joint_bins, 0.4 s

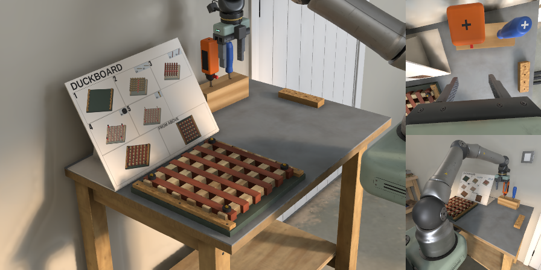R joints -26 55 -53 73 44 72 -21, 671 -19 183, 1 0 -100, -10 -99 -1, 66. Torso joints 563. Base. Camera -463 1446 897, 58 -67 -46, -77 -64 -4

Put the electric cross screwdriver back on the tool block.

118 118 124 149 127 121 122 153 128 128 128 128
